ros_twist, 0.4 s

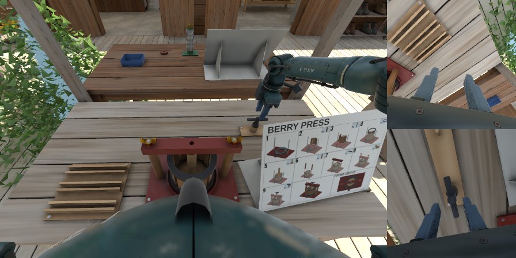R 602 -281 122, 0 0 -100, -100 -2 0, 40. L 337 458 344, 34 0 -94, 73 64 26, 46. Base. Head 0 49. Camera 108 0 579, 66 0 -75, 0 -100 0

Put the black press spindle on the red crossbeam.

right_twist: {linear: {x: 0.000, y: 0.000, z: 0.000}, angular: {x: 0.00, y: 0.00, z: 0.00}}
right_gripper: {position: 0.040}
left_twist: {linear: {x: -0.001, y: 0.007, z: 0.000}, angular: {x: 0.00, y: -0.01, z: 0.02}}
left_gripper: {position: 0.046}
cmd_vel: {linear: {x: 0.000, y: 0.000}, angular: {z: 0.000}}
head: {pan: 0.00, tilt: 0.00}
